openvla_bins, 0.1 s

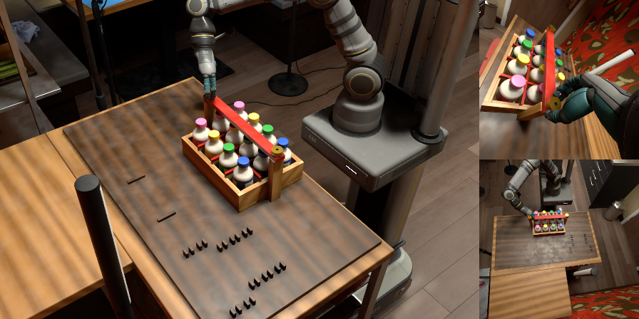R -79 -183 1360, 0 73 68, 7 68 -73, 30, tips 13 18 105, 20 60 105, 5 60 105. Base. Camera 977, 0 -73 -68

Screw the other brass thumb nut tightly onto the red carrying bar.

128 128 128 128 128 128 66 128 128 128 128 127 128 128 127 128 128 128 128
